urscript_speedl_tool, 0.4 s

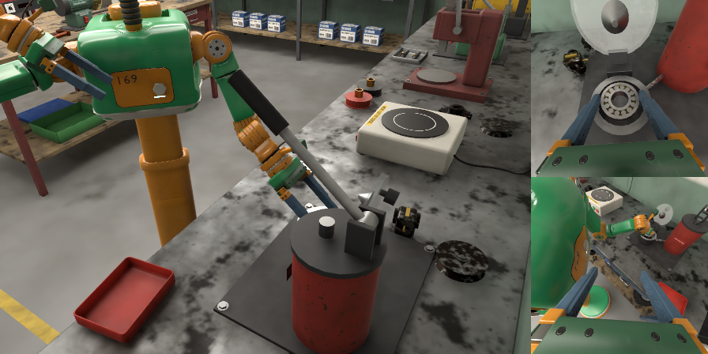R -344 309 803, 74 66 10, 15 -2 -99, 80. L 110 566 677, 64 66 -39, -51 -1 -86, 72. Camera 637, -2 56 83, 100 3 0

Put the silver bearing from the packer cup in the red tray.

speedl(in_tool([0.001, 0.000, 0.001, 0.00, 0.00, 0.00]), a=5) # right
rq_move(0) # right
speedl(in_tool([0.024, 0.003, -0.025, 0.00, 0.00, 0.00]), a=5) # left
rq_move(59) # left
